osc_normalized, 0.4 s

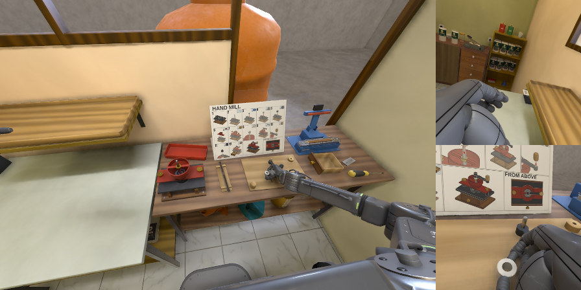R 514 -330 9, 29 41 -86, 82 -58 0, 9, tips 15 23 91, 15 53 92, 5 37 56, -8 34 51, -17 33 46. L 398 420 482, 79 25 -56, 30 -95 0, 81, tips 13 10 103, 18 -89 104, 3 -89 105, -11 -90 102, -24 -88 86. Base. Head -9 46. Camera 132 -12 668, 69 -10 -72, -15 -99 0

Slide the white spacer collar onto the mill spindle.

[0.003, 0.030, 0.097, 0.000, 0.002, 0.014, 1.00, 0.000, 0.000, 0.000, -0.004, -0.004, -0.006, 0.000, 0.006, -0.008, -0.005, 0.010, -0.015, -0.002, 0.006, -0.006, 0.000, 0.000, 0.000, 0.000, 0.000, 0.000, -1.00, 0.000, 0.000, 0.000, 0.000, 0.000, 0.000, 0.000, 0.000, 0.000, 0.000, 0.000, 0.000, 0.000, 0.000, 0.000, 0.000, 0.000, 0.000, 0.000, 0.000]
